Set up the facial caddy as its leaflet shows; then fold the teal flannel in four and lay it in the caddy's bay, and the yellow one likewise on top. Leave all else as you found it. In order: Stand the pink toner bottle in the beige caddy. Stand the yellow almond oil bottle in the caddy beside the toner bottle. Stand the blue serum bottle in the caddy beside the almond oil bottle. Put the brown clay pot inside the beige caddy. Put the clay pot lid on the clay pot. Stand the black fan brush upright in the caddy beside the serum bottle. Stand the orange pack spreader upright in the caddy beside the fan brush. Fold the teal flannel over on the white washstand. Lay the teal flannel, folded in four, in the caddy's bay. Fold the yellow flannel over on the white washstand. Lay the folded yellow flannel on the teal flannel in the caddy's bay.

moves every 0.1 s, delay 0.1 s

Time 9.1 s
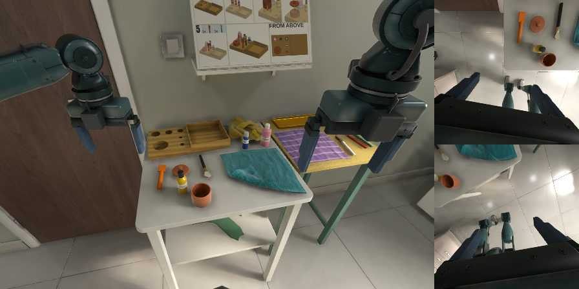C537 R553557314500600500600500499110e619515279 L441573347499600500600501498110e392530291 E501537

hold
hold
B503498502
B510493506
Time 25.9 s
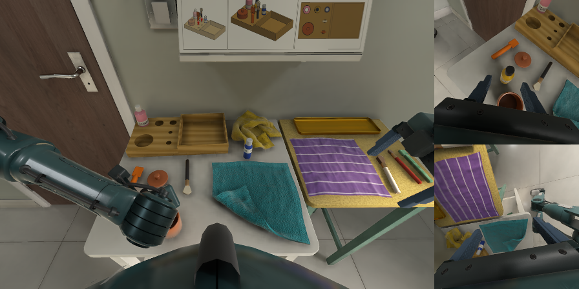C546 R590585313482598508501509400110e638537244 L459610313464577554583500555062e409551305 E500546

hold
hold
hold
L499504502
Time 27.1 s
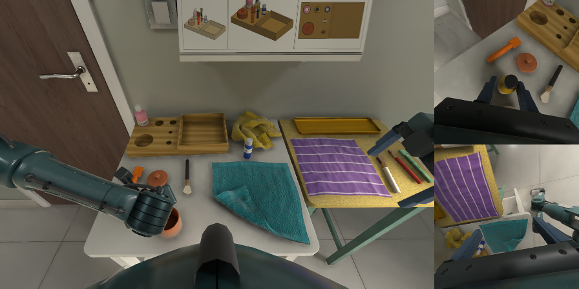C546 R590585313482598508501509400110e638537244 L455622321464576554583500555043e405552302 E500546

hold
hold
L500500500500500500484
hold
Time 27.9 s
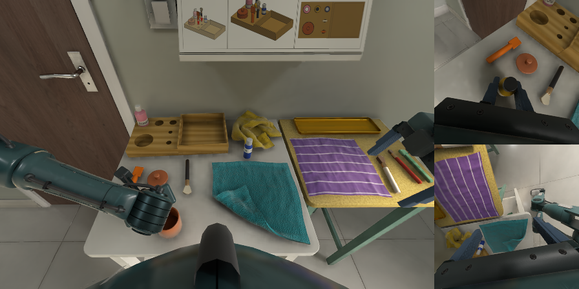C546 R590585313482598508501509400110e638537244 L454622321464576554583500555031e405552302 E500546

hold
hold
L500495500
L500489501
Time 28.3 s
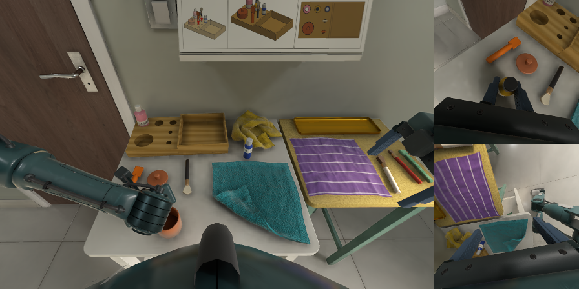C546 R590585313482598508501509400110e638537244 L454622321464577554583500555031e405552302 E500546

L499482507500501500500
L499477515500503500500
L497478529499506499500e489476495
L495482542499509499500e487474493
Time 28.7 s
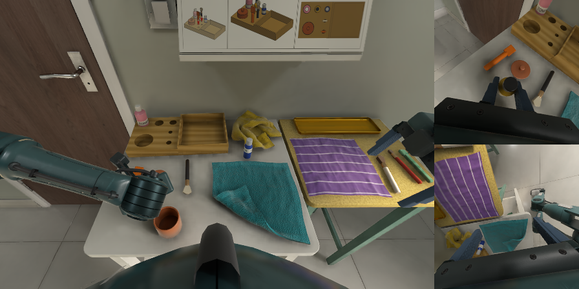C546 R590585313482598508501509400110e638537244 L454614326466577554585500552032e402548301 E500546

L494488549500509500500
L494493551500509500500
L494496552500509499500e496492497
L494496552501509499500e501493500
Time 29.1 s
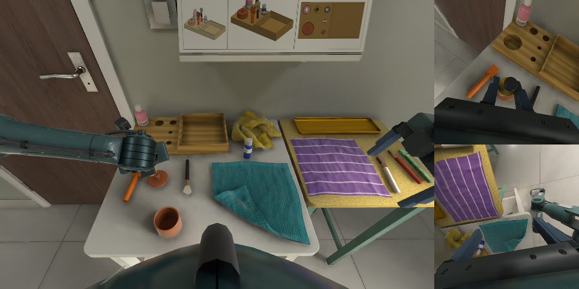C546 R590585313482598508501509400110e638537244 L451609348474578557591500541031e398540298 E500546

L494497552501509500500e503495502
L495497552501508500500e506497505
L494497552501508500500e509499507
L494497552500509500500e511500508
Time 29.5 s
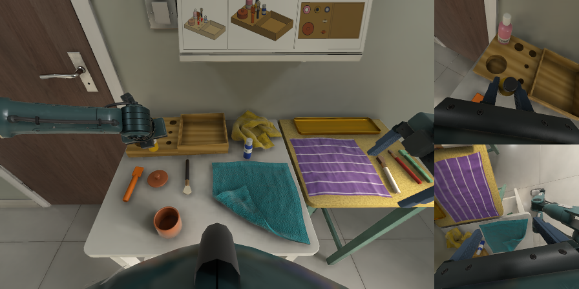C546 R590585313482598508501509400110e638537244 L448608371482577561596500529031e399537299 E500546

L495497551500509500500e514501510
L495497551501509500500e518502512
L495497551502509500500
L495498548502509500500
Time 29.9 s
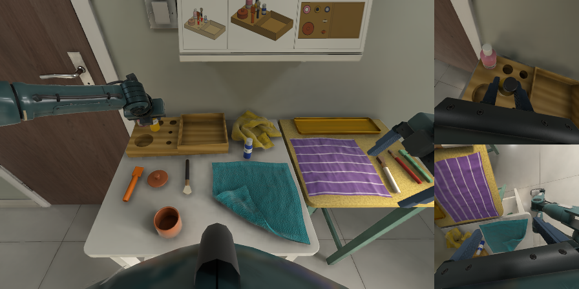C546 R590585313482598508501509400110e638537244 L445606394490577563599500515030e405537304 E500546

L496504535501507500500
L498511521501504500500
L500512509
L501510502500501500500
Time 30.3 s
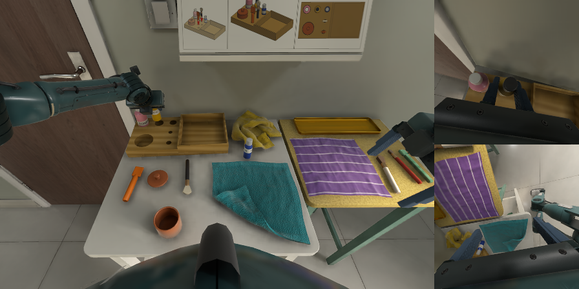C546 R590585313482598508501509400110e638537244 L443608407496576565600500507030e413542308 E500546

hold
hold
hold
L500500500
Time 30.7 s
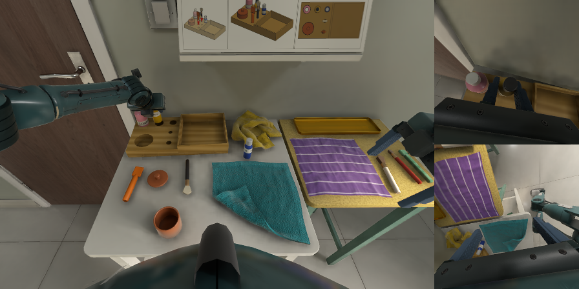C546 R590585313482598508501509400110e638537244 L443610408496576565600500506030e415544308 E500546

hold
hold
hold
L501503500
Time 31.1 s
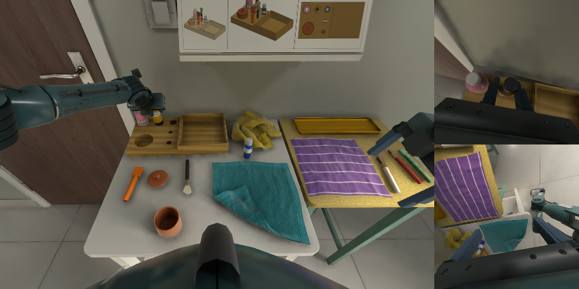C546 R590585313482598508501509400110e638537244 L443610408496576565600500506030e415544308 E500546

L502507501
L501509501
L500510500
L499512499499500501500
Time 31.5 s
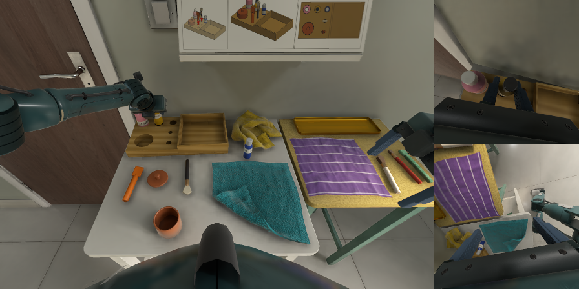C546 R590585313482598508501509400110e638537244 L444613408496576565600500506030e416546308 E500546

L500513500
L500513500e506504502
L500511500
L499505500
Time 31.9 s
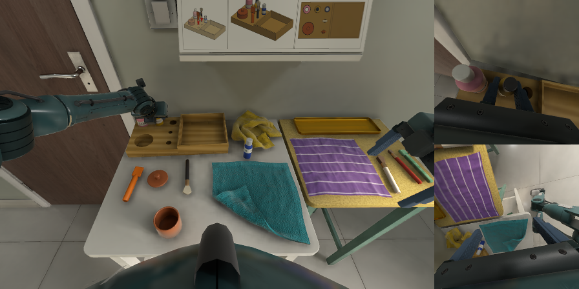C546 R590585313482598508501509400110e638537244 L444619408496577564600501506030e418548309 E500546

hold
hold
L500500500500500500510
L500500500500500500509
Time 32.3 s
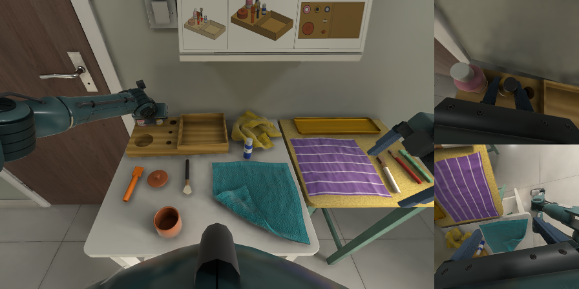C546 R590585313482598508501509400110e638537244 L444620408496577564600501506030e418549309 E500546

hold
hold
hold
L501496497
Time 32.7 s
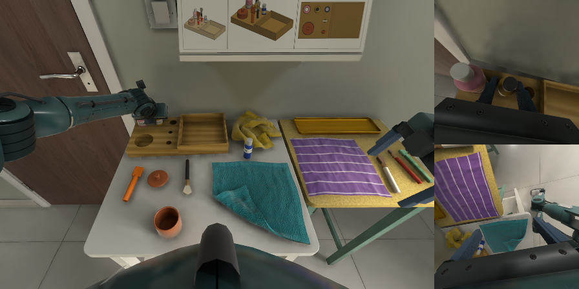C546 R590585313482598508501509400110e638537244 L444620408496577564600501506039e418549309 E500546

L501491493
L500482487
L501476480500500500517
L504472476
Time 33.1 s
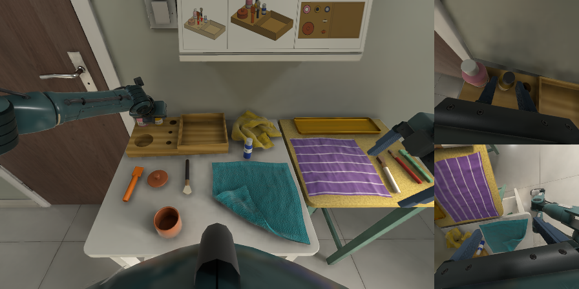C546 R590585313482598508501509400110e638537244 L444614403496577564600501506039e414545308 E500546

L510473474500502500500
L524481474499505500500e489484495
L537490474498508500500e500489500
L545497475498511500500e507493504
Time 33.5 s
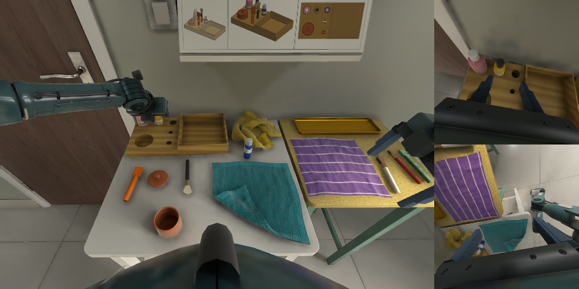C546 R590585313482598508501509400110e638537244 L452605392499577564600501501056e406538304 E500546

L548501476498512500500
L548502477498511500500
L549500477499511499500
L548501476500511499500e516500508
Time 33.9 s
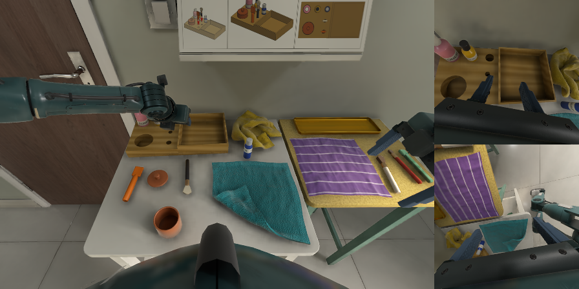C546 R590585313482598508501509400110e638537244 L473604382510578561599501483056e410536306 E500546

L548501476500511500500e518499508
L548501477500512500500e519502508
L548501477500512499500e521502508
L548501476501511499500e523501508
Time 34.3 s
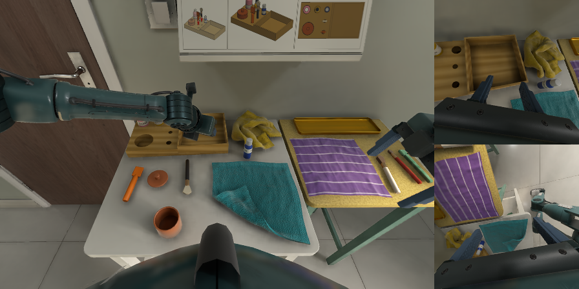C546 R590585313482598508501509400110e638537244 L495605371521578559594500466056e417537310 E500546

L547501477501511499500e525503508
L546503480501510499500e526504507
L542505484501509499500
L531510493501507500500
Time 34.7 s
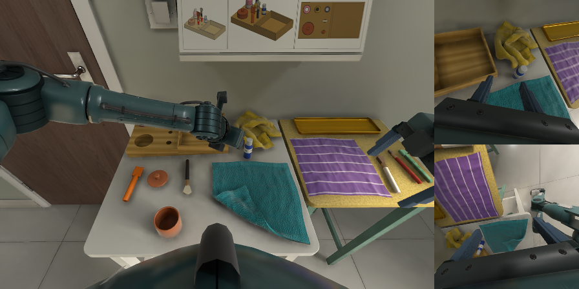C546 R590585313482598508501509400110e638537244 L516606362531577556588500452056e429537313 E500546

L520513503
L510512505500501499500
L504507504
L501503503
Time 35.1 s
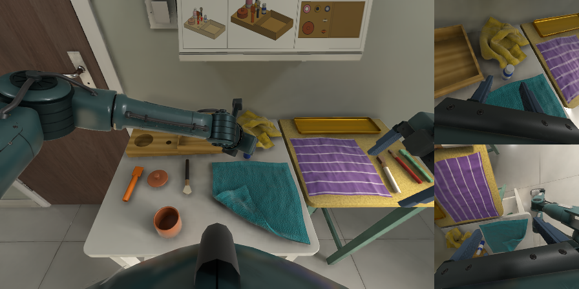C546 R590585313482598508501509400110e638537244 L523611362534577555585500448056e437542314 E500546

hold
hold
hold
hold
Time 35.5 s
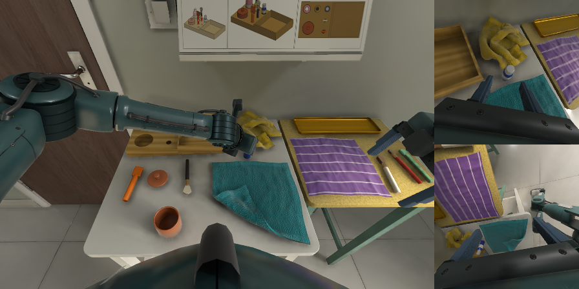C546 R590585313482598508501509400110e638537244 L524611363534576555585500448056e437543314 E500546

hold
hold
L502503503
L505508506500500500481
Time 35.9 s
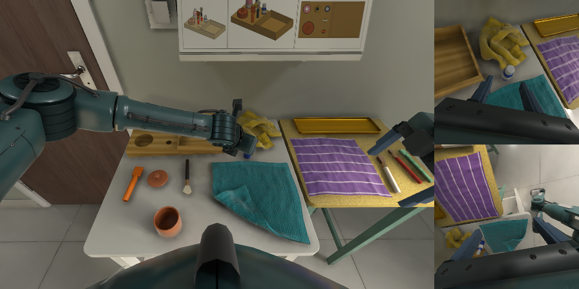C546 R590585313482598508501509400110e638537244 L524611363534576555585500448056e437543314 E500546

L508514509
L510517512
L510518514
L508517512
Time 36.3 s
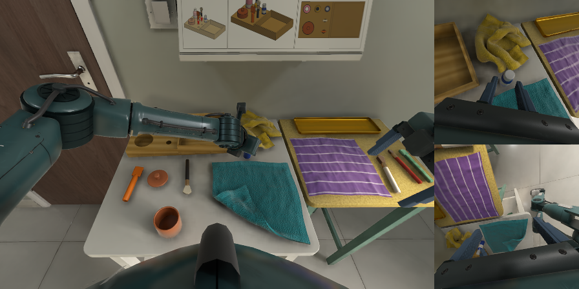C546 R590585313482598508501509400110e638537244 L527617368534577555585500448037e442547314 E500546

L506513509e513506499
L504509507
L502505504
hold
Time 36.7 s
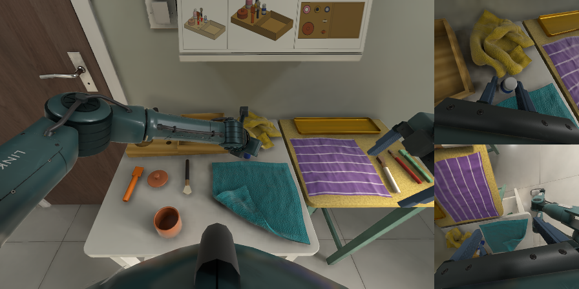C546 R590585313482598508501509400110e638537244 L530623371534576555585500448037e448550314 E500546

L500500500
L500499500500500500484
hold
L500500500
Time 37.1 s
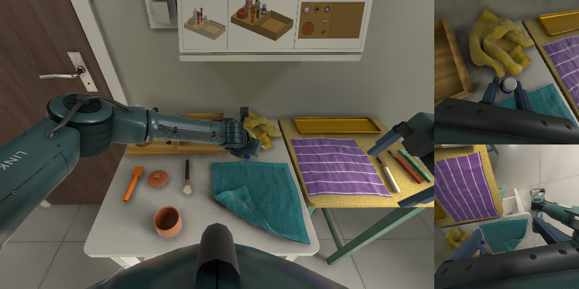C546 R590585313482598508501509400110e638537244 L530623372534576555585500448028e448551314 E500546

hold
hold
L500500500500500500494
hold
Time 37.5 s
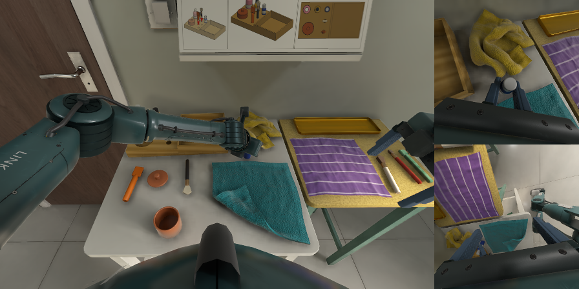C546 R590585313482598508501509400110e638537244 L530623372534576555585500448026e448551314 E500546

hold
L499495500
L498489500
L494481499500499500500
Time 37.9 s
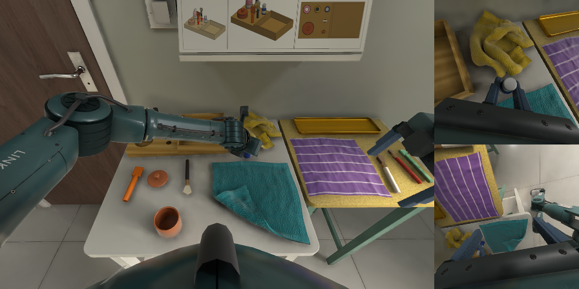C546 R590585313482598508501509400110e638537244 L530622372534576555585500448026e448550314 E500546

L487474498500497501500
L473472496499493501500
L461474496498490500500e467477499
L454481503498489500500
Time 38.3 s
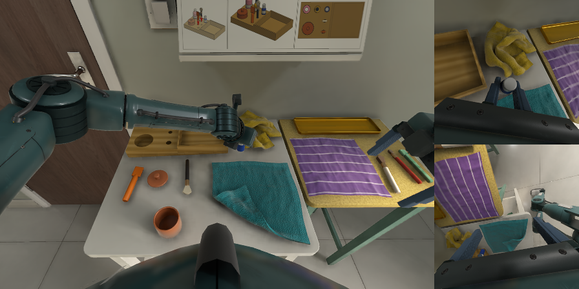C546 R590585313482598508501509400110e638537244 L521611370529577557589500454026e440544315 E500546

L451487511499489501500
L451495518500490501500
L452498523500490500500e475496494
L453500524500490500500e479496494
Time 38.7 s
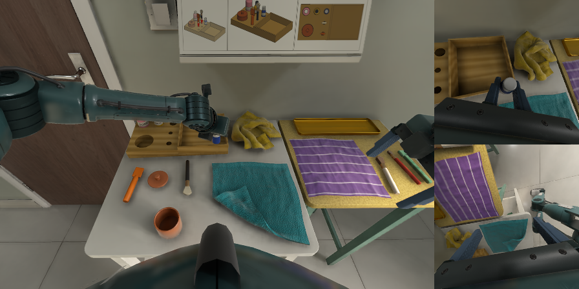C546 R590586313482598508501509400110e638537243 L499607376520578560595500469026e426539312 E500546

L452500525500490501500e481498494
L452499525500490501500e483499494
L453500526501490500500e485500494
L455500528501490500500e490501496
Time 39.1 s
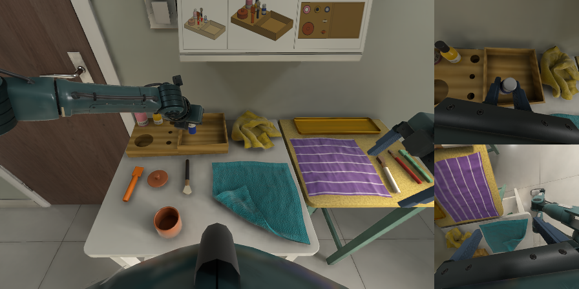C546 R590585313482598508501509400110e638537244 L478606386510578562599500484026e417538310 E500546

L458500530501489500500e496503498
L465500537501489500500e508507503
L474501540502490500500e519508507
L484507531502492500500e521510507
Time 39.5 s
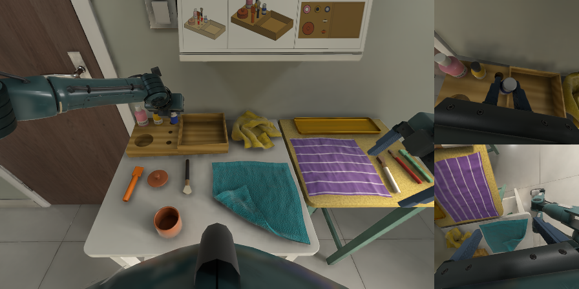C546 R590585313482598508501509400110e638537244 L461606401500577564600500500026e416539309 E500546

L492512519501495500500e517514505
L497513508e510512503
L500508503
L501504500
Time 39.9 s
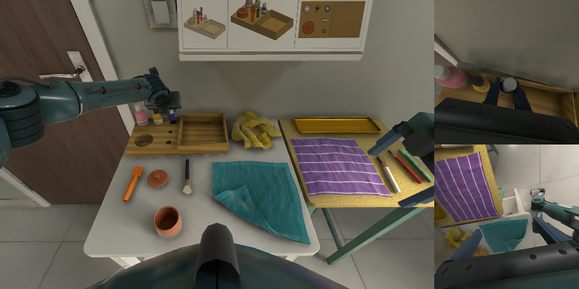C546 R590584313482598508501509400110e638537243 L457610409496576564600500506026e423544311 E500546

hold
hold
hold
hold
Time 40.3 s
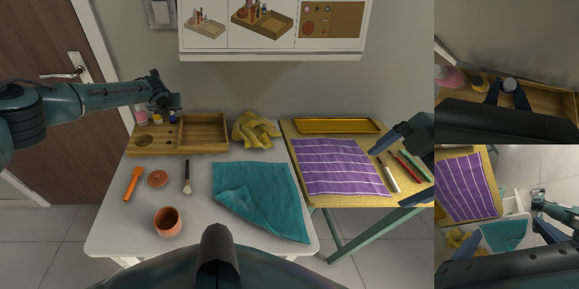C546 R590584313482598508501509400110e638537244 L457611409496576564600500506026e424545312 E500546

hold
hold
L500503500
L501507500501500500500
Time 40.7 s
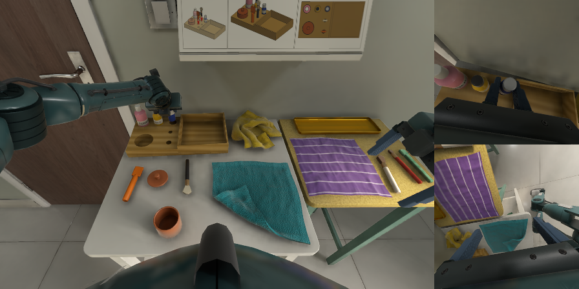C546 R590585313482598508501509400110e638537244 L457611409496576564600500506026e424545312 E500546

L501509500
L500510500
L500513500
L500514500
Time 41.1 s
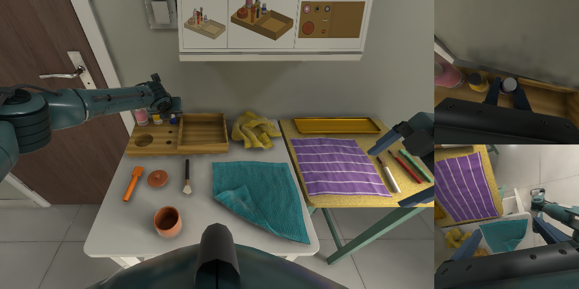C546 R590585313482598508501509400110e638537244 L457615409496576565600500506026e425547312 E500546

L500513500
L500511500
L500506500
hold
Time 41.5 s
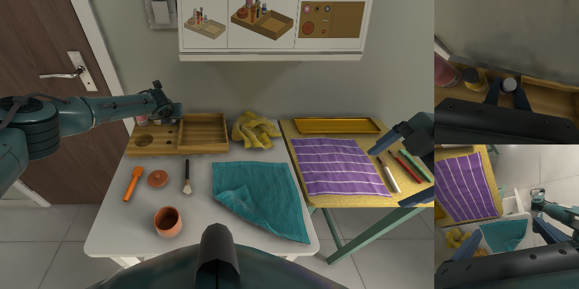C546 R590585313482598508501509400110e638537244 L457620409496576565600500506026e427551311 E500546

hold
L500500499500500500510
L500500500500500500508
hold
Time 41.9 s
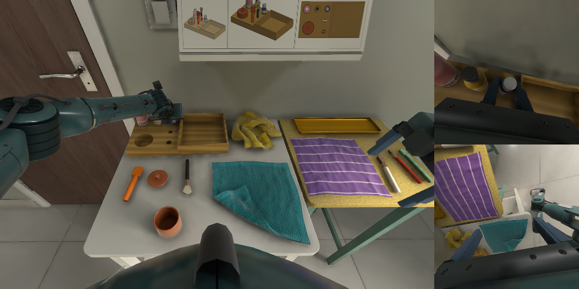C546 R590585313482598508501509400110e638537244 L458621409496576565600500506034e427551311 E500546

hold
L500500499
L500496496
L500490492
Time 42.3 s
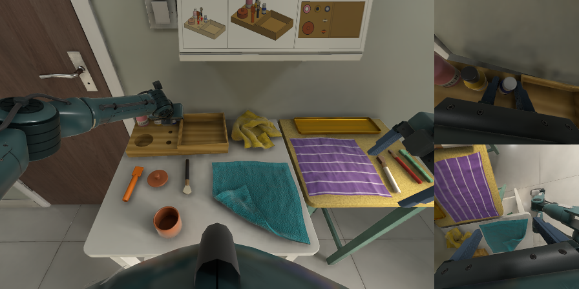C546 R590585313482598508501509400110e638537244 L458620408496576565600500506034e427551311 E500546

L501482486e483481497
L501475480500500500540
L502473473499499500540
L503475467499498500540
